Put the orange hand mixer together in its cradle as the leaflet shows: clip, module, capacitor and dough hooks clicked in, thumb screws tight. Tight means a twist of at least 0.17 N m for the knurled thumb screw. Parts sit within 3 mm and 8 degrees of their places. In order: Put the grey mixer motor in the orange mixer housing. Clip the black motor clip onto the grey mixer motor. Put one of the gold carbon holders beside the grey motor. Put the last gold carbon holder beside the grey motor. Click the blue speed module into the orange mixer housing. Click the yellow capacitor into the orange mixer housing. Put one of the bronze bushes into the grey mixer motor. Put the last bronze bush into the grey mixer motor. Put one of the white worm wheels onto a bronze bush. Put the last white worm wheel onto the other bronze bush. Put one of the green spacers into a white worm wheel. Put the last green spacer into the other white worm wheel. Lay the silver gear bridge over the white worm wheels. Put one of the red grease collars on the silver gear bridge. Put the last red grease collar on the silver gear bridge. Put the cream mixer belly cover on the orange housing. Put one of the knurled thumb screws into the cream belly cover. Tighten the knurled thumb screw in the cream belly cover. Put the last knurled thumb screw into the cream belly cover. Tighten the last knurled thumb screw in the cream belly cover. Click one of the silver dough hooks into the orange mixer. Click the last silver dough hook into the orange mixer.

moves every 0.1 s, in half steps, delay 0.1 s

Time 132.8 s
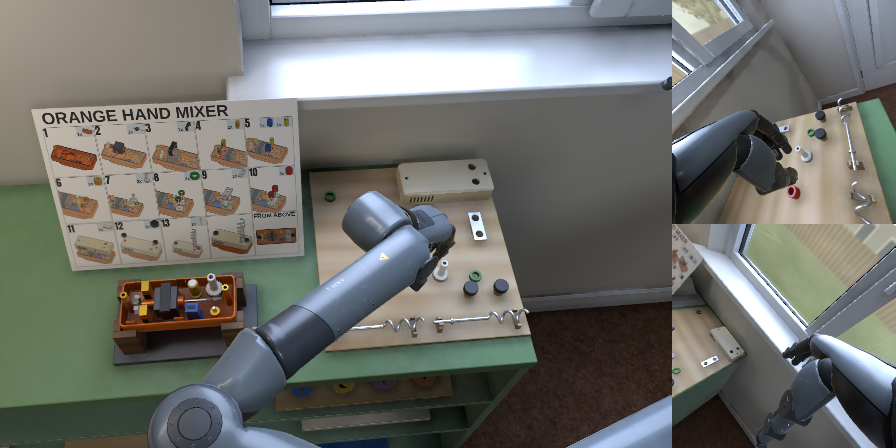C558 R629650394500600501460499592096t517487622i529606623m506607625r482607621e698663346 L546723376505600502421505439022t517472624i525434625m506434625r487460567e469666290

L538522519
L521518511
L507510505
hold
L500500500500500500500
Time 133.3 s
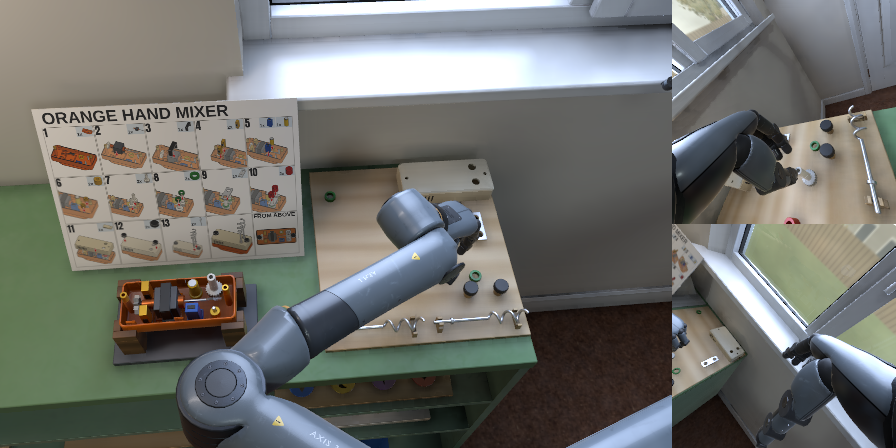C558 R629650394500600501460499592096t517487622i529606623m506607625r482607621e698663346 L555727380504600503422506438022t517472624i525434625m506434625r487460567e474669299

hold
hold
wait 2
L497516500
L497532500
L500536500
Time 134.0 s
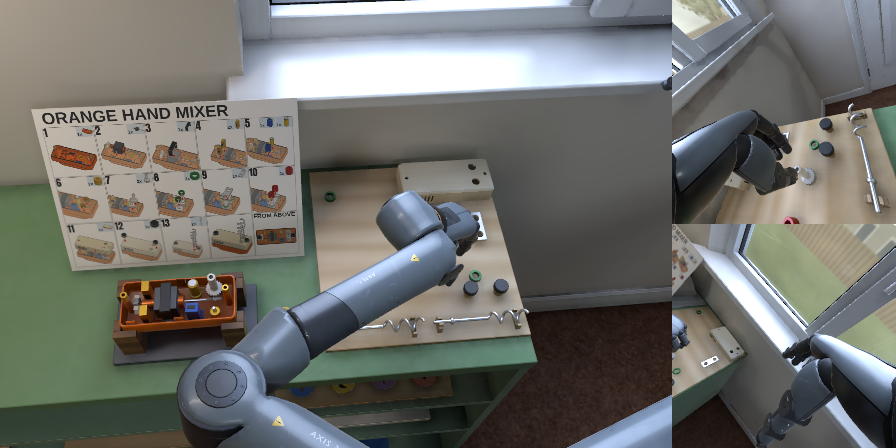C558 R629650394500600501460499592096t517487622i529606623m506607625r482607621e698663346 L555729380504600503422505438022t517472624i525434625m506434625r487460567e474669299

L500532500
L499530498
L499526498
L500514500
hold
